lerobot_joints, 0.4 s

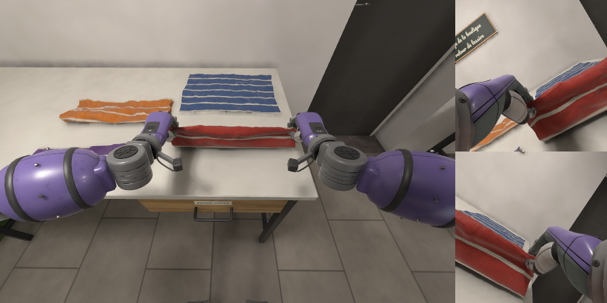R joints 77 62 -79 123 -15 -58 95, 552 -198 890, 57 5 -82, 82 -1 57, 0, tips 16 45 122, 21 58 125, 4 57 124, -13 54 122. L joints 78 57 -80 123 -15 -63 93, 554 164 891, 57 -5 -82, -82 -1 -57, 0, tips 16 -45 121, 21 -58 125, 4 -57 124, -13 -55 121. Torso joints 407. Base. Head 0 52. Camera 169 0 1280, 62 0 -79, 0 -100 0
{"right_j1.pos": 77.0, "right_j2.pos": 62.3, "right_j3.pos": -79.2, "right_j4.pos": 122.9, "right_j5.pos": -15.2, "right_j6.pos": -58.2, "right_j7.pos": 95.0, "right_grip.pos": 0, "right_thumb_x.pos": 15.8, "right_thumb_y.pos": 44.8, "right_thumb_z.pos": 122.0, "right_index_x.pos": 20.8, "right_index_y.pos": 57.8, "right_index_z.pos": 125.2, "right_middle_x.pos": 3.9, "right_middle_y.pos": 56.7, "right_middle_z.pos": 124.0, "right_ring_x.pos": -12.6, "right_ring_y.pos": 53.7, "right_ring_z.pos": 121.7, "left_j1.pos": 77.7, "left_j2.pos": 56.7, "left_j3.pos": -79.9, "left_j4.pos": 122.9, "left_j5.pos": -14.8, "left_j6.pos": -63.4, "left_j7.pos": 92.9, "left_grip.pos": 0, "left_thumb_x.pos": 15.8, "left_thumb_y.pos": -45.0, "left_thumb_z.pos": 121.4, "left_index_x.pos": 20.8, "left_index_y.pos": -58.0, "left_index_z.pos": 124.6, "left_middle_x.pos": 4.3, "left_middle_y.pos": -57.4, "left_middle_z.pos": 123.7, "left_ring_x.pos": -12.6, "left_ring_y.pos": -55.1, "left_ring_z.pos": 121.4, "t1.pos": 407.4, "forward.pos": 0.0, "left.pos": 0.0, "turn_left.pos": 0.0, "pan.pos": 0.0, "tilt.pos": 52.0}

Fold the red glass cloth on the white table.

{"right_j1.pos": 66.6, "right_j2.pos": 62.9, "right_j3.pos": -80.5, "right_j4.pos": 124.4, "right_j5.pos": -33.8, "right_j6.pos": -61.8, "right_j7.pos": 104.4, "right_grip.pos": 0, "right_thumb_x.pos": 16.9, "right_thumb_y.pos": 54.9, "right_thumb_z.pos": 118.0, "right_index_x.pos": 20.4, "right_index_y.pos": 48.9, "right_index_z.pos": 121.9, "right_middle_x.pos": 4.1, "right_middle_y.pos": 55.4, "right_middle_z.pos": 123.4, "right_ring_x.pos": -12.6, "right_ring_y.pos": 53.6, "right_ring_z.pos": 121.7, "left_j1.pos": 68.2, "left_j2.pos": 57.2, "left_j3.pos": -82.3, "left_j4.pos": 124.5, "left_j5.pos": -32.6, "left_j6.pos": -66.6, "left_j7.pos": 100.9, "left_grip.pos": 0, "left_thumb_x.pos": 16.3, "left_thumb_y.pos": -52.5, "left_thumb_z.pos": 118.2, "left_index_x.pos": 20.3, "left_index_y.pos": -49.9, "left_index_z.pos": 121.7, "left_middle_x.pos": 4.4, "left_middle_y.pos": -57.4, "left_middle_z.pos": 123.6, "left_ring_x.pos": -12.6, "left_ring_y.pos": -55.0, "left_ring_z.pos": 121.4, "t1.pos": 407.7, "forward.pos": 0.1, "left.pos": 0.0, "turn_left.pos": 0.0, "pan.pos": 0.0, "tilt.pos": 52.1}
